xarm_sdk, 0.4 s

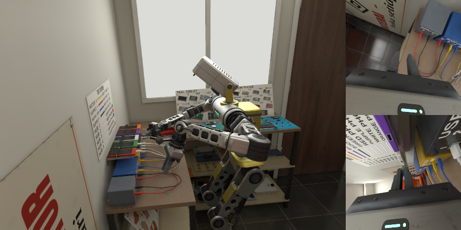R 564 -92 155, 66 75 0, 0 0 -100, 7. L 447 370 205, 43 6 -90, 14 -99 0, 21. Base. Camera 448 1152 740, -6 -94 -34, -99 8 -6
right.set_servo_cartesian([563.7, -92.2, 155.3, -90.2, 0.0, -41.4])
right.set_gripper_position(51)
left.set_servo_cartesian([446.9, 370.0, 205.3, 179.8, -25.6, 8.2])
left.set_gripper_position(159)
base.move(0.0, 0.0, 0.0)

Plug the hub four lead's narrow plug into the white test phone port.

right.set_servo_cartesian([574.8, -94.4, 155.3, -90.2, 0.0, -41.3])
right.set_gripper_position(0)
left.set_servo_cartesian([446.6, 370.1, 205.4, 179.8, -25.6, 8.2])
